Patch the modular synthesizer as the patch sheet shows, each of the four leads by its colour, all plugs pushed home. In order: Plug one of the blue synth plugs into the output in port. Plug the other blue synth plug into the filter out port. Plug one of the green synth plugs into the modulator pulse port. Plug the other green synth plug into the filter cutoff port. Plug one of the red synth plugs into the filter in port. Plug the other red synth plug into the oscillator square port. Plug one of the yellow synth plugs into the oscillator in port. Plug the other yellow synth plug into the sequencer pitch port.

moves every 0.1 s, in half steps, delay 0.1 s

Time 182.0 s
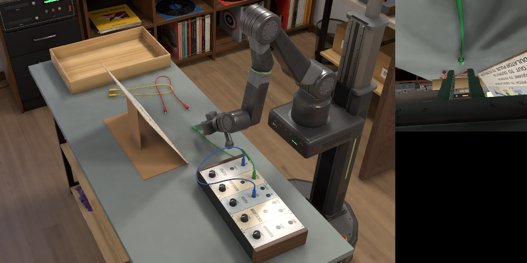C539 R503809632447558562423500436021e551686606

R483526521
R490520514
R496516508
R499512506
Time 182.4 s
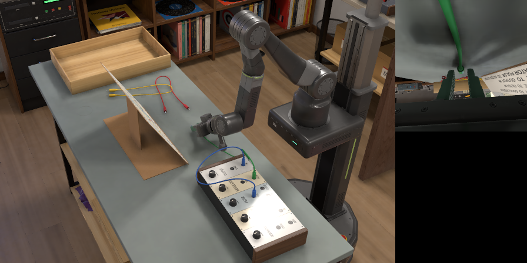C539 R499814636449557564422500438021e543692608

hold
hold
R501502502499500498479
hold
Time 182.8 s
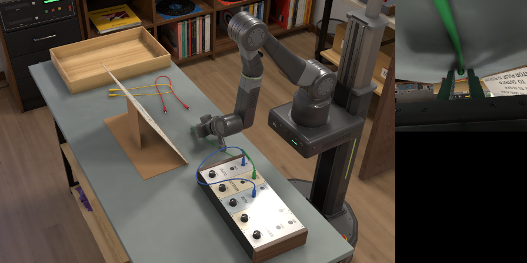C539 R499815637449557564422500438021e542693608

hold
hold
hold
hold
